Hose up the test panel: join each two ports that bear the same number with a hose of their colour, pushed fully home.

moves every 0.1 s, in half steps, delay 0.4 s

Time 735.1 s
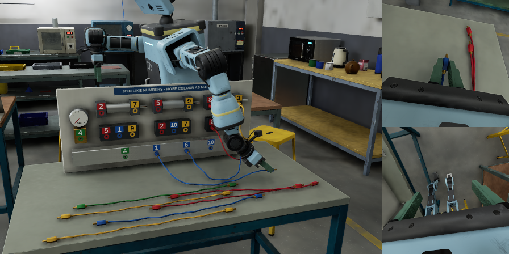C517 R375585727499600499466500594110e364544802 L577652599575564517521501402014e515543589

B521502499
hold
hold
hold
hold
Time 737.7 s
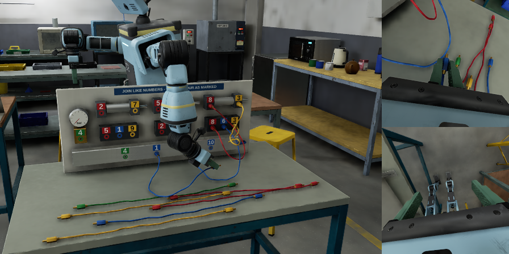C517 R351585717499600500468500595110e339544792 L520644590562564546559500419014e483533576

L407478508500462500500
L409480508500462500500
L409480508500464500500
L409478506498464500500
L407478506498462500500
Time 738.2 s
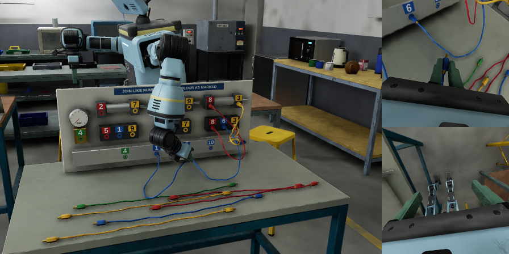C517 R351585717499600500468500595110e339544792 L495637592542564564584500446014e483529577

L407480508500462500500
L407480508500462500500
L407478508500462502500
L407478508500464502500
L407478508500464500500
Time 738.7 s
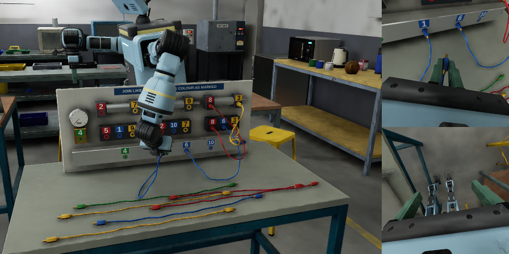C517 R351585717499600500468500595110e339544792 L469631594517564575598499478014e483527577

L407478512500462500500
L406480518498464502500
L423486532498472502500
L442492543500482500500
L464498543
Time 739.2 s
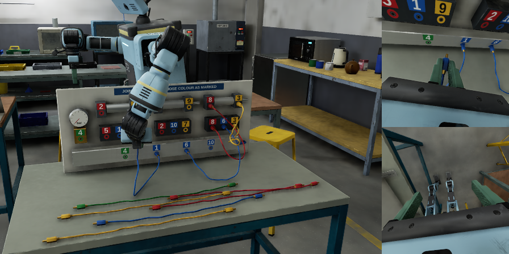C517 R351585717499600500468500595110e339544792 L443625597490564576599499514014e483525578

L483502535500498500500
L494502520
hold
hold
L500500500
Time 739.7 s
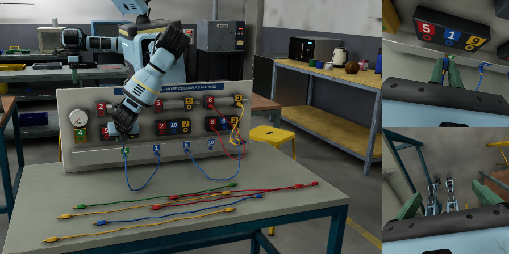C517 R351585717499600500468500595110e339544792 L427622606476564573595500531014e482524578

L500500502
L499500510502498502500
L496500518
L494500518502498500500
L495500514
L497500512
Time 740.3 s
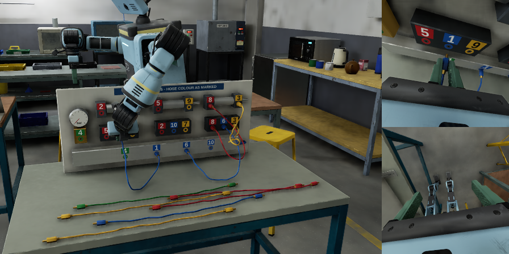C517 R351585717499600500468500595110e339544792 L427622608476564573595500532014e482524578

L497500512
L497498514502500500500
L495498514
L497500510
hold
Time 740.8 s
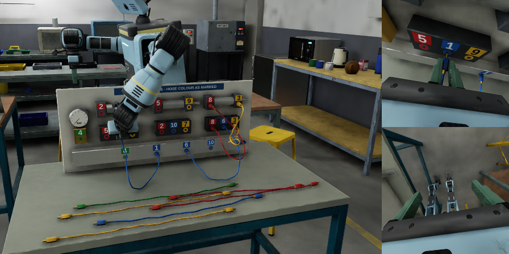C517 R351585717499600500468500595110e339544792 L426622613475563573594500533014e482524578

hold
L496498520504502502500
L493496534508502503500
L491496537510502501500
L490494543512502501500
L490494545512502503500
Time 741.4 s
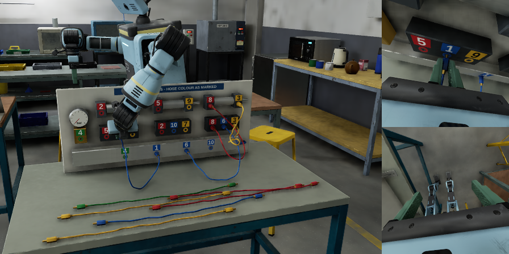C517 R351585717499600500468500595110e339544792 L425622614475563573594500533014e482524578

L490494545
hold
L493494540
hold
hold
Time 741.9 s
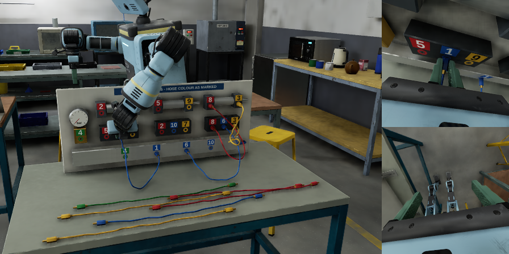C517 R352585716499600500468500595110e339544792 L424622616475561575595499533014e482525578

L490494545
L490494549
L488494551
L490494547
L493496530506502503500
L497496512500500500500
L500498502498500500500
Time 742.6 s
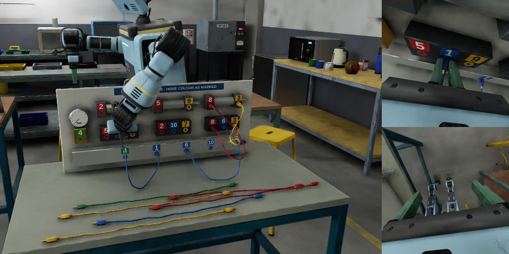C517 R352585716499600500468500595110e339544792 L424622616475562574594500533014e482525578

L500498496498500502500
L500500496
hold
hold
hold
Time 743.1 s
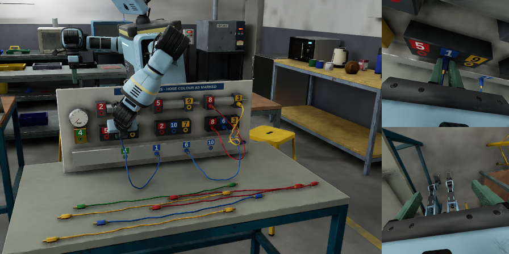C517 R351585718499600500468500595110e339544792 L424622616475563573594499533014e482524578

L500500498500502500512
L500498500
L500498502500500500500
L500498498
L506486482
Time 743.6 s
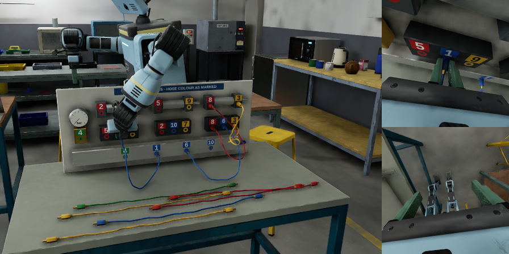C517 R351585718499600500468500595110e339544792 L424622616474563573594500533015e482524578

L511474463500498500500
L507478440500486500500
L500490426500474500500
L492504427500466498500
L487514437500462498500
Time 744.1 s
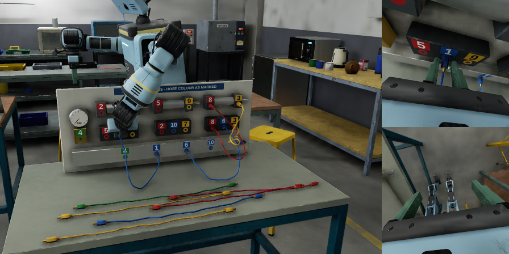C517 R351585717499600500468500595110e339544792 L425620614474563573594500533026e482523578

L485520443500462500500
L485524445498462500500
L485524445498462500500
L484524446500462500500
L484524446500462500500
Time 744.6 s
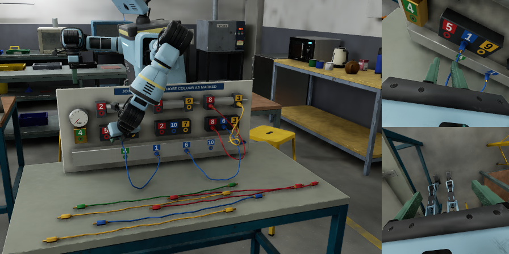C517 R351585717499600500468500595110e339544792 L424620595455563563581499558026e485520580

L484524446498462500500
L483524444498462500500
L483522444498462498500
L484524446498462498500
L484524446498462500503
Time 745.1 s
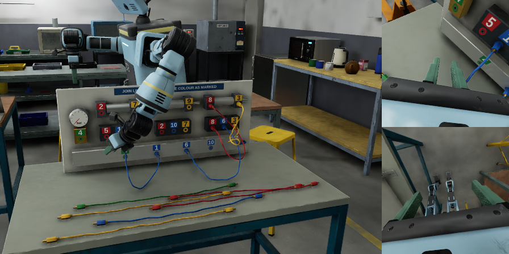C517 R351585717499600500468500595110e339544792 L419626580436563543555499583026e488526579

L484524446500462500500
L485522445500462500500
L485522445498462500500
L485524445498462500500
L485524445498462500500
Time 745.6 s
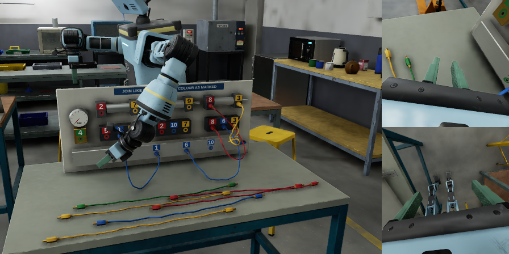C517 R351585717499600500468500595110e339544792 L415633565425564517522499598029e489532578

L487522445498462500500
L488518451498466500500
L489516461500472500500
L491512469500478500500
L494510477498484500500
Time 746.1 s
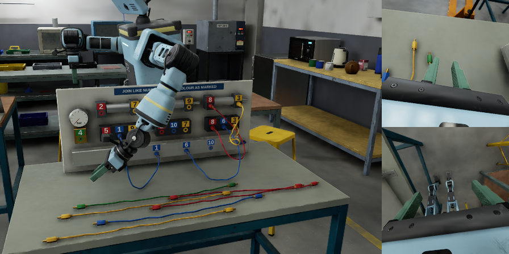C517 R351585717499600500468500595110e339544792 L411639549424564489486500599029e490540578

L497504488
L500500496500498500500
hold
hold
L494516497
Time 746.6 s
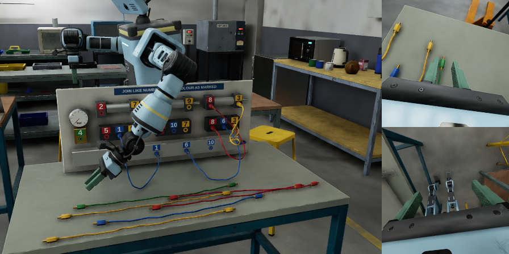C517 R351585717499600500468500595110e339544792 L408643541428564473465500594029e488545577

L486536497
L480558494
L479568492
L486558497
L494540497
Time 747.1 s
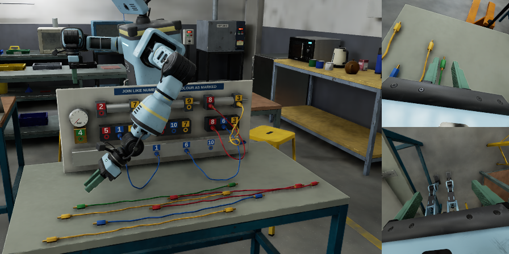C517 R351585718499600500468500595110e339544792 L407645540428564473465500594029e487547577

L500526500
L502516500
L502508498
hold
L500502500
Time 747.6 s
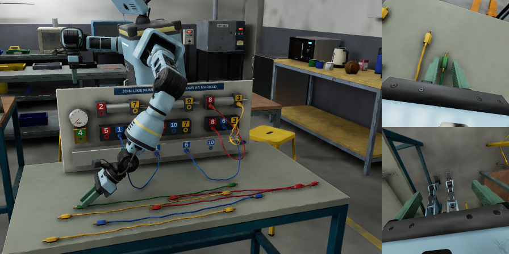C517 R351585717499600500468500595110e339544792 L403659539428564473465500594029e480560576

hold
hold
L500502500500500498471
hold
L500502500500500500500
